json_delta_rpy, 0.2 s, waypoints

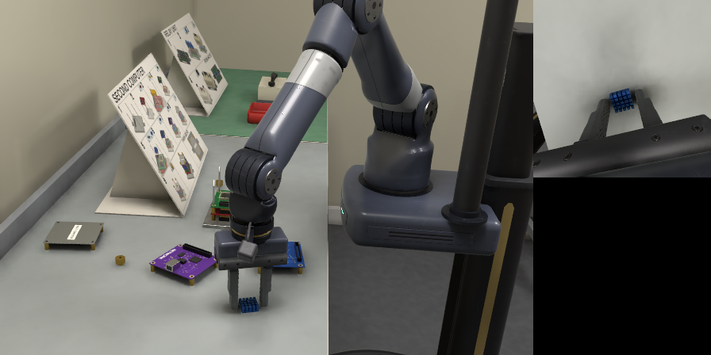R 340 433 18, 0 0 -100, 95 32 0, 40. Base. Camera 263 1322 605, 6 -92 -38, -100 -8 4

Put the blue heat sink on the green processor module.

{"arm": {"position": {"x": 0.6, "y": -0.4, "z": -0.5}, "rotation": {"roll": 0.0, "pitch": 0.0, "yaw": -0.1}, "grip": 0.16}, "base": {"forward": 0.0, "left": 0.1, "turn_left": 0.0}}
